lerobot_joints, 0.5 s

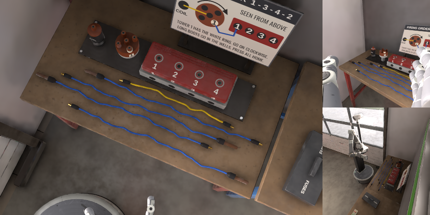R joints 74 16 9 138 31 114 -100, 399 -124 396, 70 71 -7, 71 -70 -4, 152, tips 0 -92 176, 30 90 178, 0 90 178, -30 90 178. Torso joints 802. Base. Camera 500 -190 1507, 19 13 -97, 58 -81 0
{"j1.pos": 74.1, "j2.pos": 15.7, "j3.pos": 8.9, "j4.pos": 138.1, "j5.pos": 30.6, "j6.pos": 114.5, "j7.pos": -100.3, "grip.pos": 100, "thumb_x.pos": 0.0, "thumb_y.pos": -92.3, "thumb_z.pos": 176.1, "index_x.pos": 30.3, "index_y.pos": 90.1, "index_z.pos": 178.2, "middle_x.pos": 0.0, "middle_y.pos": 90.1, "middle_z.pos": 178.2, "ring_x.pos": -30.3, "ring_y.pos": 90.1, "ring_z.pos": 178.2, "t1.pos": 802.0, "forward.pos": 0.0, "left.pos": 0.0, "turn_left.pos": 0.0}

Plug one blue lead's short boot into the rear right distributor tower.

{"j1.pos": 73.8, "j2.pos": 15.8, "j3.pos": 8.9, "j4.pos": 138.0, "j5.pos": 31.0, "j6.pos": 114.2, "j7.pos": -100.0, "grip.pos": 100, "thumb_x.pos": 0.0, "thumb_y.pos": -92.3, "thumb_z.pos": 176.1, "index_x.pos": 30.3, "index_y.pos": 90.1, "index_z.pos": 178.2, "middle_x.pos": 0.0, "middle_y.pos": 90.1, "middle_z.pos": 178.2, "ring_x.pos": -30.3, "ring_y.pos": 90.1, "ring_z.pos": 178.2, "t1.pos": 802.0, "forward.pos": 29.7, "left.pos": 0.0, "turn_left.pos": 0.0}
